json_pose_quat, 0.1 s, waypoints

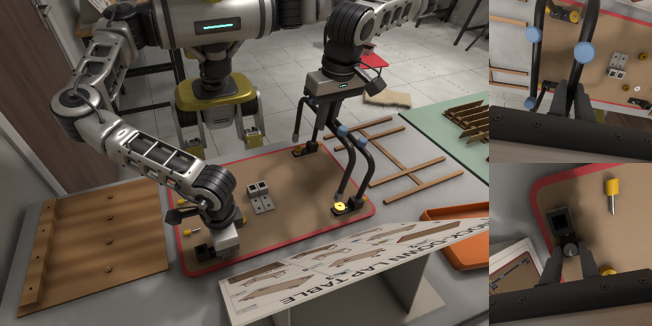R 525 -103 31, 0 0 -100, -100 -6 0, 26. L 396 175 217, 0 0 -100, 6 -100 0, 13. Base. Camera 813 -124 591, -67 17 -72, 27 96 -2
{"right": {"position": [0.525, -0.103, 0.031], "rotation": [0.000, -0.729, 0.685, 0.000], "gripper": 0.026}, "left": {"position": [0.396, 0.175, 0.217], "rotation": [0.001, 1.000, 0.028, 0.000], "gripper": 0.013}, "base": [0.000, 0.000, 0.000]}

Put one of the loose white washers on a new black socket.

{"right": {"gripper": 0.034}, "left": {"position": [0.396, 0.175, 0.218], "rotation": [0.000, 1.000, 0.028, 0.001], "gripper": 0.000}}
